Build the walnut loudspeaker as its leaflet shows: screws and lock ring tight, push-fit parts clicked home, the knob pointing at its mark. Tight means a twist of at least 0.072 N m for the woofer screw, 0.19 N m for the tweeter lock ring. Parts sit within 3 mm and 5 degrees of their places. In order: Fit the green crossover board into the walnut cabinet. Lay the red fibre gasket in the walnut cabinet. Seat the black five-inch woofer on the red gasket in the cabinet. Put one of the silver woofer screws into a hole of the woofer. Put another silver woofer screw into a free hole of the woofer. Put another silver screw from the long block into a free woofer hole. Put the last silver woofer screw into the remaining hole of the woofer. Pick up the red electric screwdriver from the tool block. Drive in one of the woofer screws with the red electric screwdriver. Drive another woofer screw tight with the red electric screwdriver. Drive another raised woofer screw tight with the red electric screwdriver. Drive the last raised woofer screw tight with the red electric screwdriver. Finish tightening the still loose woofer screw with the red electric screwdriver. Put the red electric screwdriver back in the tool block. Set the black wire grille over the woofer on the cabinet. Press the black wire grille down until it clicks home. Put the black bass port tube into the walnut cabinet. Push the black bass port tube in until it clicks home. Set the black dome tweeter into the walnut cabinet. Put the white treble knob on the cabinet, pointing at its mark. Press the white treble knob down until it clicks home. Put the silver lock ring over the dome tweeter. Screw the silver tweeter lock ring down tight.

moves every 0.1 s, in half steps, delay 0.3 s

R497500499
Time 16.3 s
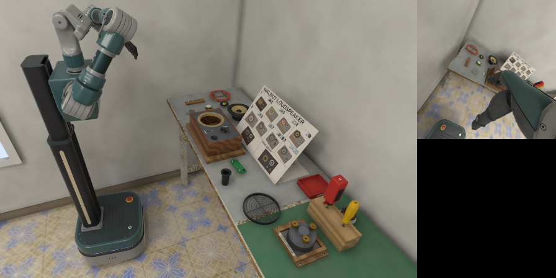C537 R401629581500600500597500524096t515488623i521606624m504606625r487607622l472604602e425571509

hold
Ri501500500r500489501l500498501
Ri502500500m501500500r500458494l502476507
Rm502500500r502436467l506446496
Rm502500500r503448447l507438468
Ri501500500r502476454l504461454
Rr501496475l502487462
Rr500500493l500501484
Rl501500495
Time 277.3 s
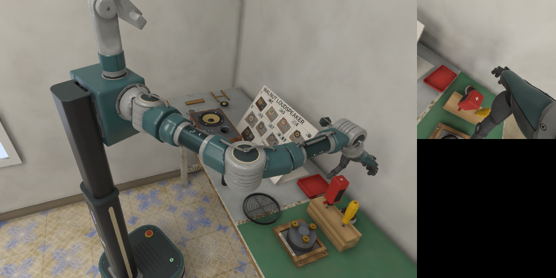C537 R625657415498600498593503538096t514464608i521629608m504629609r485619611l468615594e528611373

R442498510500486500500
R420498514501480497500
R404498515502478499500
R390498520502480499500e443490446
R387498521500482500500e440494451
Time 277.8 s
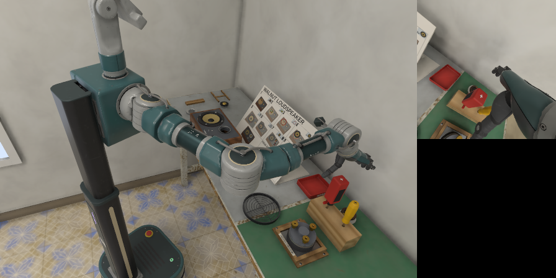C537 R619657416498600498590502543096t516464606i521630607m504630608r488631604l470623586e524611369

R383498523500478500500
R384506520503476501500
R387518521503472501500
R398540517503472501500
R414566516501470502500
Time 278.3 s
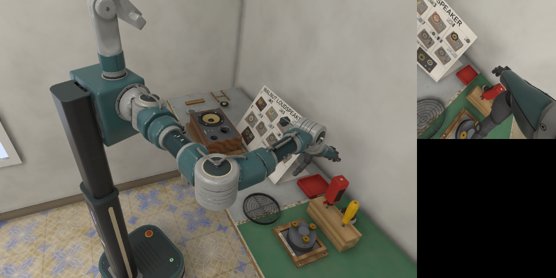C537 R593657421501600498581501558096t516464606i521630607m504630608r488631604l470623586e509608356

R436590512501470502500e481502490
R459604510503472501500e505510502
R475610507502474499500e520512510
R480614505502476499500e528512513
R480610505502478499500
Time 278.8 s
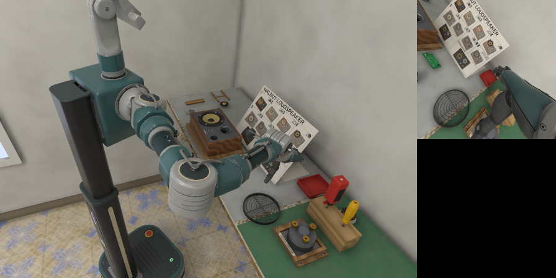C537 R570669425501600499564500577096t516464606i521630607m504630608r488631604l470623586e498606350

R482602502500480500500
R486584503500482500500
R488566502500484500500
R491542503501490497500
R492518503
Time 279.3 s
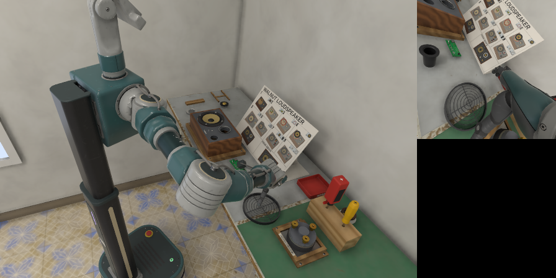C537 R565697426500600501547499588096t516464606i521630607m504630608r488631604l470623586e505609353

hold
R496498501
hold
R498498501
hold
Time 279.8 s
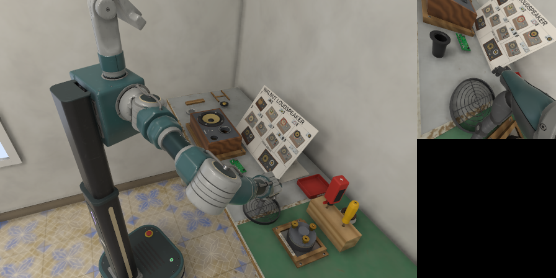C537 R563707426501600502540498591096t516464606i521630607m504630608r488631604l470623586e509611356

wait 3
R494516502
R494536502
R495548504
R495544504
R495536504
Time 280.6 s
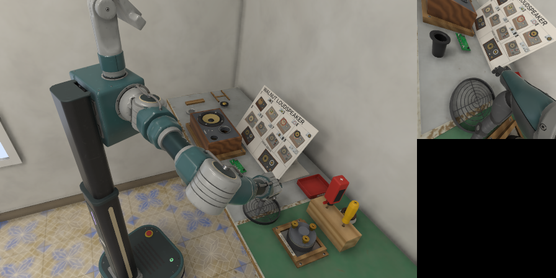C537 R563708426501600502540498591096t516464606i521630607m504630608r488631604l470623586e510611356

R496528501500500500500
R496524501
R496522501
R496512501
hold
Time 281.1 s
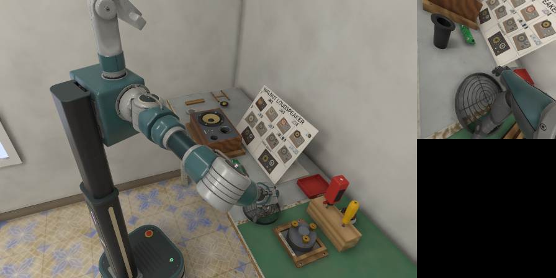C537 R563719426501600502540498591096t516464606i521630607m504630608r488631604l470623586e515614361

Rt499501501
hold
hold
Rt499505506i500495505m500495505r500495505l501496505
Ri500499501
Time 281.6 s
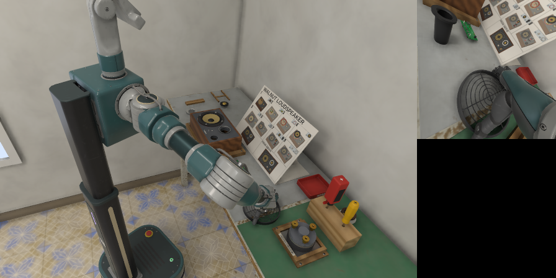C537 R563723426500600501541499591096t516463605i521630607m504630608r488631604l470623586e518615363

Rt499502502m500495504r500494505
Rt499503501i500497501m500500498r500496503l500501499
Rt498505503i500495503m500500499r500498501
Rm500500499
Ri499497502m500499500
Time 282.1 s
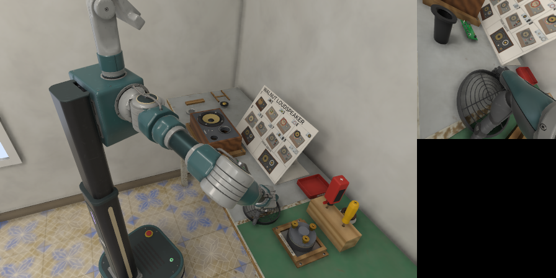C537 R563722426500600500540500591096t516463607i521630607m504629611r488627609l471618592e518615363

hold
hold
hold
hold
hold
hold
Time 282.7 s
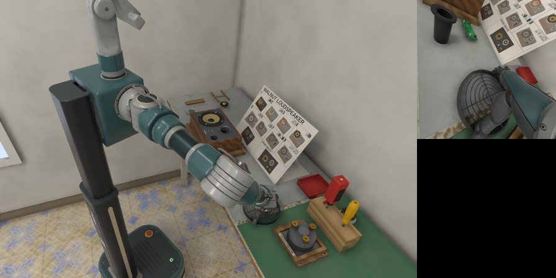C537 R563723426500600500541500591096t516464606i521629608m504629609r488626609l471620590e518615363

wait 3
R482496498
R470496494
R460498489
R455496486t503504503i500495504m500497502r501498501
R452496483
R452496485t506503503i499494504
R455496486
R457498488
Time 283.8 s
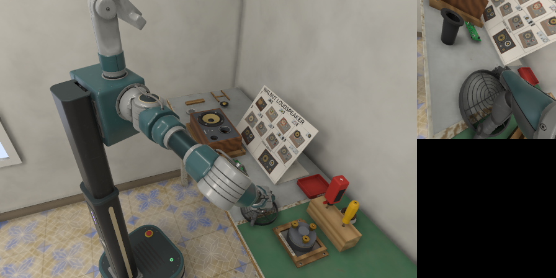C537 R559723425500600500540500592096t512464607i521630607m504631608r487628608l471620590e515614360

R457498486
R457498488
R457498486
R459498487
R471498491
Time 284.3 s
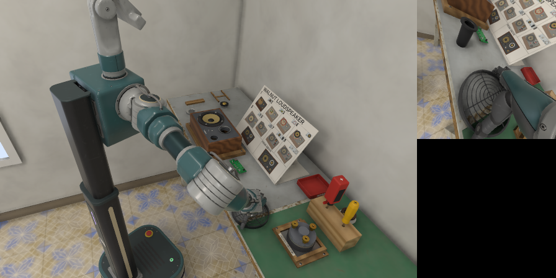C537 R550722421500600501540499592096t515464607i521630608m504630609r487627608l471620590e510612356

hold
hold
hold
Rt502503502i499496503r501497501
hold
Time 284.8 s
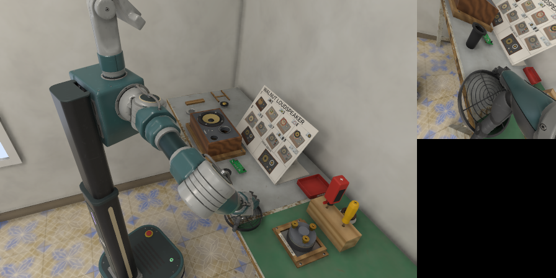C537 R543722418500600501540499592096t516464607i521629608m504630609r487627608l471620590e506611354

hold
Rt501502501i500498501m500499500r500499501
Rt500500501i500500499m500501500r500501500
Rt500499500i500501499m500501499r500501499l500501499
R494498502i500501499m500501499r500501499
Rt500500499
Rt501500499
hold
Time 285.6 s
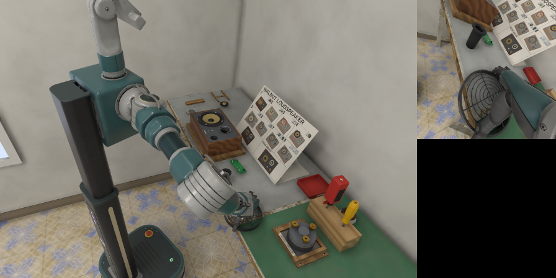C537 R543722418500600501540499592096t515463606i521631606m504631609r487628607l471620589e505611353

Rr501500500
Rt502500500
hold
Rt502500501
hold
R496488501
R496478501500500500500t501500501
R497472503t501500500
R497468503t499500500r500503497l499503497
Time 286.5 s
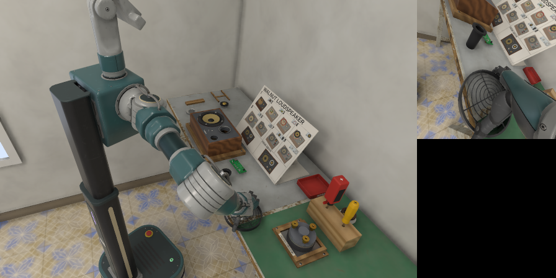C537 R543722419501600501540499592096t515463606i521631606m504631608r487628607l471620589e505611353

R497460503t498501500l498505494e490474497
R499450503t499501500i500499501r500502498e488462496
R497440503e483456495
R497434503l500501499e476456494
R499438503e474462492
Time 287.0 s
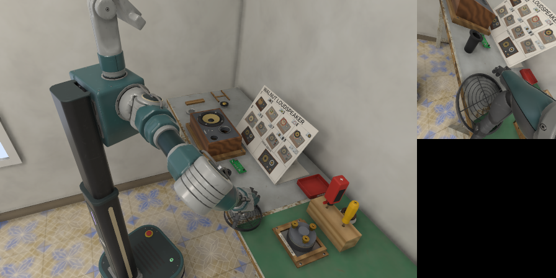C537 R543716418501600501540499592096t516463606i521631606m504631608r488630605l470623587e503606353

R499450503e476474494
R499470503e489486498
hold
hold
hold
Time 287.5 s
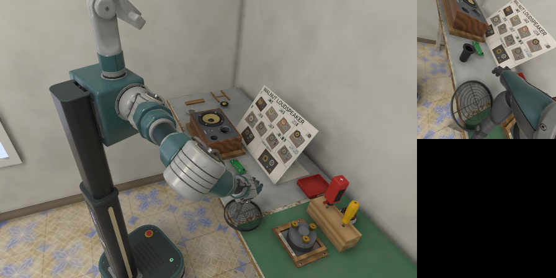C537 R543701418501600501540499592096t516463606i521630607m504631608r488631604l469625583e499595352

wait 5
R499500504
hold
hold
R499498503
hold
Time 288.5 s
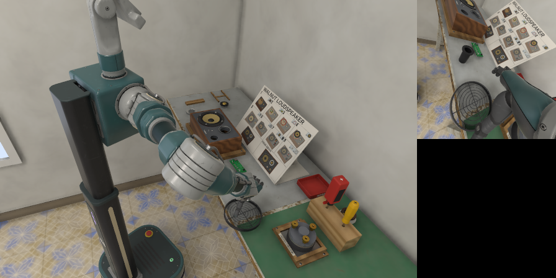C537 R543700418501600501540499592096t516463606i521630607m504631608r488631604l469625583e499594352

hold
Rt499501501i501499501m500499500
Rt500505505i501494506m501496503r500491505l500498502
Rt502512511i503490510m502489510r499456510l502479518
Rt499519514i502482513m502485513r501419488l505442519
Rt501519512i502483511m502481513r502423465l509420491
Rt501513507i501485508m501485509r501454456l507436461
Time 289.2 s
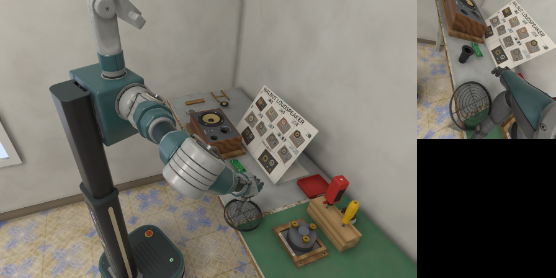C537 R543700419501600501540499592096t515466609i522627610m504629610r488626607l469624585e499594352

Rt500507503i500492504r500486473l505470460
Rr501498490l501496479
Rl501500496
Rm500499500r501500498l501500498 B498503500
Rr500500498l500500498 B493511500
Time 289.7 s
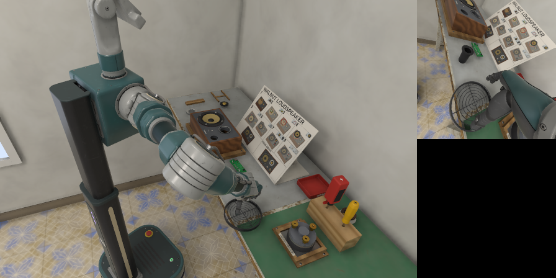C537 R543700419501600501540499592096t516487623i524606624m506607625r489540571l478539565e499594352

Rr500500498l500500498 B486524499
Rr500500498l500500498 B479537499
Rr500500498 B472547499
Rr500500498 B468553499
B466556498
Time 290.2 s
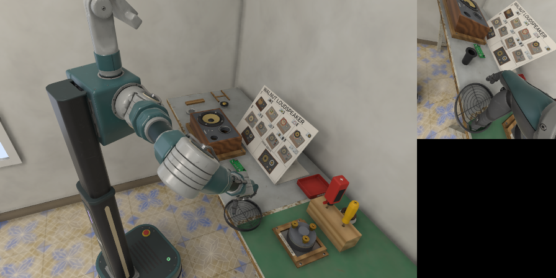C537 R537700420500600501540499592096t515487623i523605625m506606626r490540568l479539561e494593353

B467556498
B469552499
B473545499
B478536499
B485525499
